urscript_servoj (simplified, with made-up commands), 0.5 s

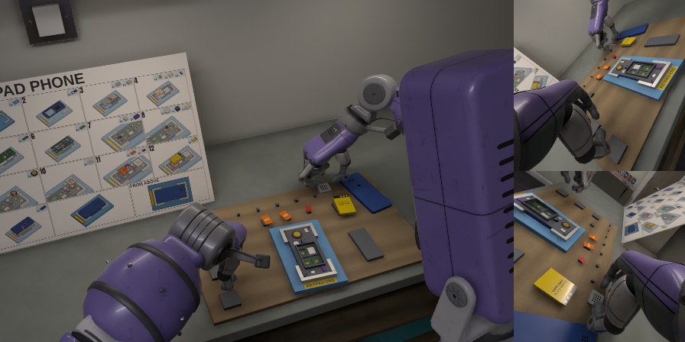R joints 131 32 -86 68 115 -72 -46, 629 -88 18, -1 -3 -100, 17 98 -4, 15, tips 17 26 106, 17 68 108, 6 43 74, -10 40 66. L joints 148 73 -96 131 86 -63 28, 466 182 45, 0 0 -100, -83 55 0, 9, tips 18 -29 107, 18 -64 108, 6 -43 74, -10 -40 66. Torso joints 236. Base. Camera -103 397 761, 71 -32 -63, -41 -91 0
right: servoj([2.2869, 0.5555, -1.4940, 1.1848, 2.0108, -1.2545, -0.8110])
right: rq_move(216)
right: set_thumb([0.017, 0.026, 0.106])
right: set_index([0.017, 0.068, 0.108])
right: set_middle([0.006, 0.043, 0.074])
right: set_ring([-0.010, 0.040, 0.066])
left: servoj([2.5767, 1.2716, -1.6713, 2.2880, 1.5095, -1.0933, 0.4922])
left: rq_move(231)
left: set_thumb([0.018, -0.029, 0.107])
left: set_index([0.018, -0.064, 0.108])
left: set_middle([0.006, -0.043, 0.074])
left: set_ring([-0.010, -0.040, 0.066])
set_torso([0.236])
set_base([0.000, 0.000, 0.0000])

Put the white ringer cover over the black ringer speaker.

right: servoj([2.2683, 0.5585, -1.4940, 1.1913, 2.0015, -1.2393, -0.8160])
right: set_middle([0.006, 0.044, 0.075])
left: set_index([0.018, -0.063, 0.108])
set_base([0.000, 0.000, -0.0001])
